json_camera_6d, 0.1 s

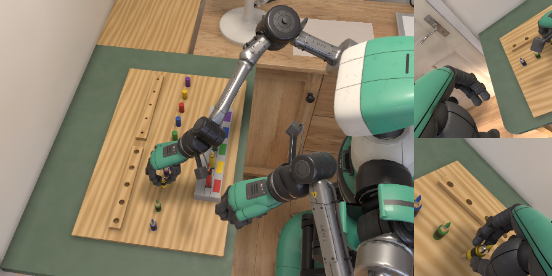R -116 112 1238, -9 60 79, -100 -3 -9, 11, tips 15 34 125, 24 60 125, 6 59 125, -10 41 66, -22 39 59. L 76 152 938, 1 59 80, 100 0 -1, 42, tips 15 -18 124, 23 -75 125, 6 -75 125, -10 -40 66, -21 -39 59. Base. Camera 1121, 0 -60 -80
{"right": {"position": [-0.116, 0.112, 1.238], "rotation": [0.031, 0.797, -0.604, -0.995, -0.031, -0.091], "gripper": 0.011, "thumb": [0.015, 0.034, 0.125], "index": [0.024, 0.060, 0.125], "middle": [0.006, 0.059, 0.125], "ring": [-0.010, 0.041, 0.066], "little": [-0.022, 0.039, 0.059]}, "left": {"position": [0.076, 0.152, 0.938], "rotation": [0.006, -0.805, 0.594, 1.000, 0.000, -0.010], "gripper": 0.042, "thumb": [0.015, -0.018, 0.124], "index": [0.023, -0.075, 0.125], "middle": [0.006, -0.075, 0.125], "ring": [-0.010, -0.040, 0.066], "little": [-0.021, -0.039, 0.059]}, "base": [0.000, 0.000, 0.000]}

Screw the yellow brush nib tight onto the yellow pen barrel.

{"right": {"position": [-0.087, 0.081, 1.219], "rotation": [0.074, 0.800, -0.595, -0.993, 0.005, -0.117], "gripper": 0.000, "thumb": [0.015, 0.042, 0.123], "index": [0.023, 0.055, 0.124], "middle": [0.006, 0.056, 0.124], "ring": [-0.010, 0.041, 0.063], "little": [-0.021, 0.039, 0.057]}, "left": {"position": [0.076, 0.152, 0.938], "rotation": [0.006, -0.805, 0.594, 1.000, 0.001, -0.010], "gripper": 0.042, "thumb": [0.015, -0.017, 0.124], "index": [0.023, -0.075, 0.125], "middle": [0.006, -0.075, 0.125], "ring": [-0.010, -0.040, 0.066], "little": [-0.021, -0.040, 0.059]}, "base": [0.000, 0.000, 0.000]}
